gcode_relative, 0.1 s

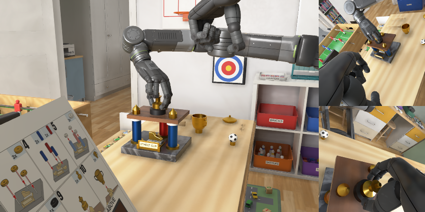R 560 -294 901, 0 0 -100, -64 77 0, 40, tips 15 19 124, 24 74 125, 7 74 125, -10 40 66, -22 39 59. L 449 24 1079, -12 -6 -99, -50 87 0, 28, tips 16 -17 107, 16 -76 108, 6 -44 74, -10 -40 66, -21 -39 60. Base. Camera 596 604 1125, -4 -97 -25, -100 5 0

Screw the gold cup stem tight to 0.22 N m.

T1 G91 G1 X-0.1 Y-0.5 Z-0.1 A0.0 B0.0 C-0.7 S31.1
T1 M100 (middle) 0.0 -1.0 0.0
T2 G91 G1 X0.0 Y0.0 Z0.0 A0.0 B0.0 C0.0 S27.5
